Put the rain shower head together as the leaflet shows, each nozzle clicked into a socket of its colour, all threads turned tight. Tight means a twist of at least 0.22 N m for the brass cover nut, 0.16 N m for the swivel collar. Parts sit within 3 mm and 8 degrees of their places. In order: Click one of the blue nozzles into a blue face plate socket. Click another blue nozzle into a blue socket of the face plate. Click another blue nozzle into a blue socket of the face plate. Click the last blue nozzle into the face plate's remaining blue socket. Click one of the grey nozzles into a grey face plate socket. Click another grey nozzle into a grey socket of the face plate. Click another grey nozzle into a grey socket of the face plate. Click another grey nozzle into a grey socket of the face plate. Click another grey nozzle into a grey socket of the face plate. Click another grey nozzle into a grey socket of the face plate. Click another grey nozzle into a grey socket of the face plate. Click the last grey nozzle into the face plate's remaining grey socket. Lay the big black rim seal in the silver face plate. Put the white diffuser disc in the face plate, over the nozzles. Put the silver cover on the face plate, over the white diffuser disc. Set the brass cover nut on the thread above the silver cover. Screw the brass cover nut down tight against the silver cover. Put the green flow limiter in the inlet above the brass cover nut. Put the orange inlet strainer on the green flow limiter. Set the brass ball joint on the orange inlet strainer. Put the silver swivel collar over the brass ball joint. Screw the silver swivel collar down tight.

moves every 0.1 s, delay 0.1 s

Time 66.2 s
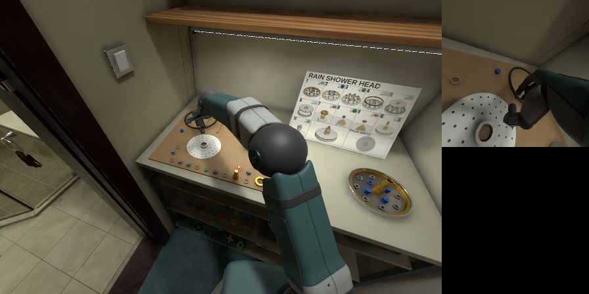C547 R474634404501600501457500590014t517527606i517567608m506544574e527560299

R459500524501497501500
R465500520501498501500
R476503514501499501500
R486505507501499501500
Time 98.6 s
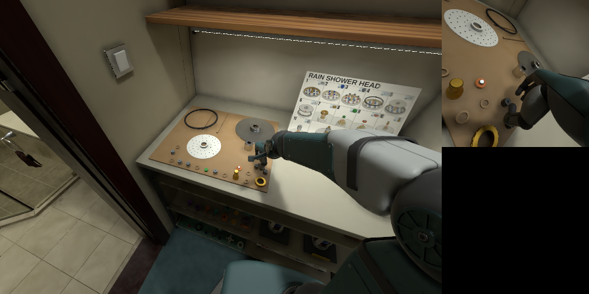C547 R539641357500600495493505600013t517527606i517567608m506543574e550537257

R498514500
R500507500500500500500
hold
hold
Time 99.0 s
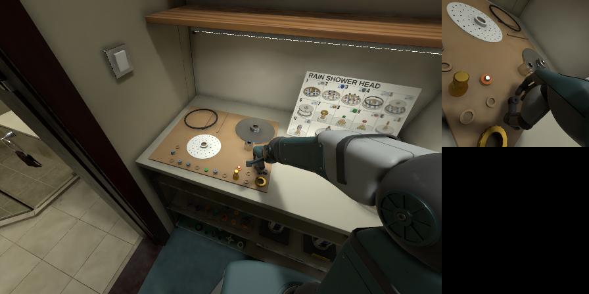C547 R539646357500600495493505600013t517527606i517567608m506543574e550538261

hold
Rt500505500i500495500
hold
Ri501495500
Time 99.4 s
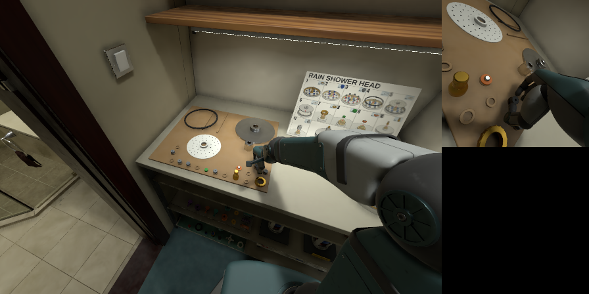C547 R539646357500600495493505600010t517529606i518565608m506543574e550538262

Ri501495500
Rt500501500i501495500
Rt500498500i499500500
Rt500500499i500499499m500500499
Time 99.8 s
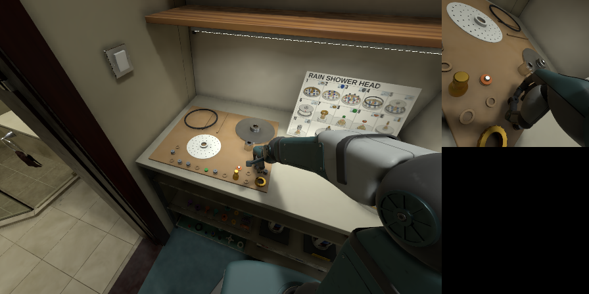C547 R539646357500600495493505600005t517531607i518560608m506543574e550538261

Rt500502498i500498498m500500497
Rt500502499
Rt501503499i501496499m500500497
Rm500500497
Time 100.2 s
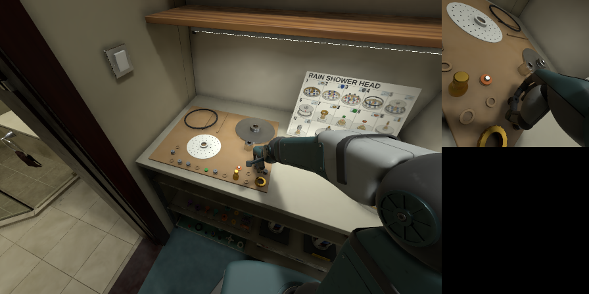C547 R539646357500600495493505600004t517532606i518560607m507543572e550538261

Rm500500497
Rm500500497
R500497500t499502499m500500497
R500491500
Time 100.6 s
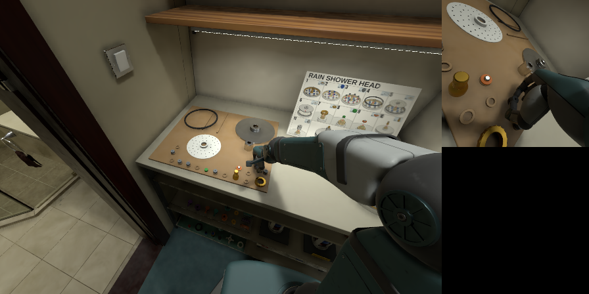C547 R539646357500600495493505600004t518533606i519559608m507544568e550538261

R501486499m500500497
R503483498
R513485492500503500500
R529492483500508500500
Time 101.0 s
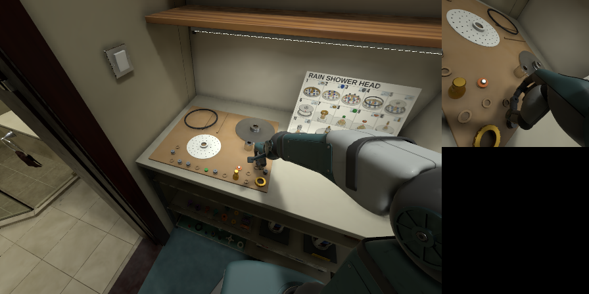C547 R540640356500600495493505600004t518533606i519560608m507544565e550537258

R541497476501511500500
R546499473501512500500
R548499472500514500500
R549500472500515500500
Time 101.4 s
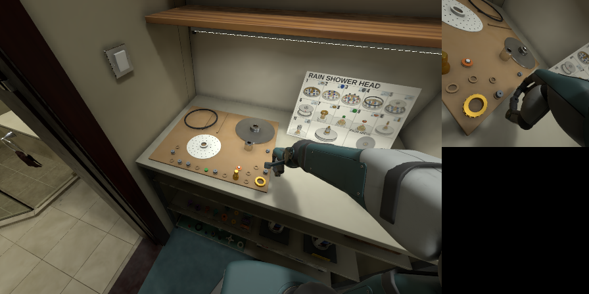C547 R556638346499600497510504599004t518533606i519560608m507544565e551536247

R550500472501515499500
R551500471501516499500
R551499471500516499500
R551500471500517499500
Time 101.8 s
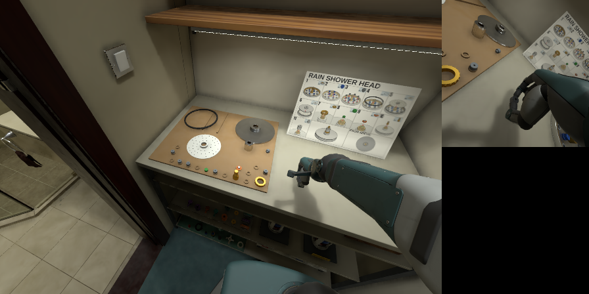C547 R576638334498600498532502595004t518533606i519560608m507544565e549537237

R551500471500517499500
R551500470500517499500
R552499470500517499500
R553499471501518498500
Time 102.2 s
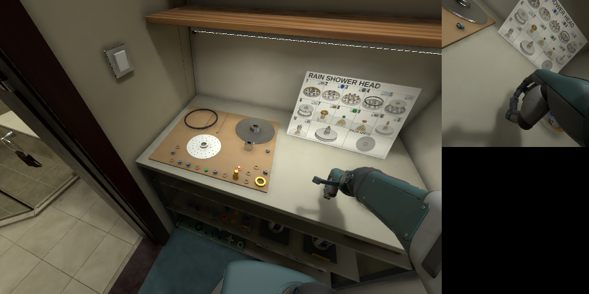C547 R596638323498600499555502584004t518533606i519560608m507544565e545537234

R553500474501517498500
R554500477500516499500
R556500482500514499500
R557500488500512498500
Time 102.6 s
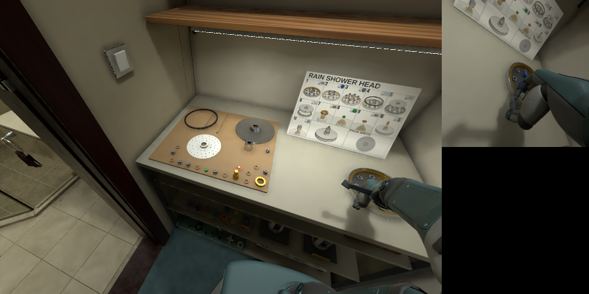C547 R620638313499600501575500566004t518533606i519560608m507544565e547536242

R557500496500510498500
R556499504500507498500
R555500512500505498500
R553500518
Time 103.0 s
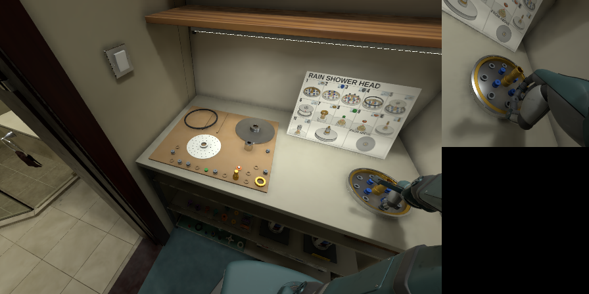C547 R641637314501600501582499558004t518533606i519560608m507544565e557537250

R549500520501502499500
R543500519501502499500
R532503514
R519508508
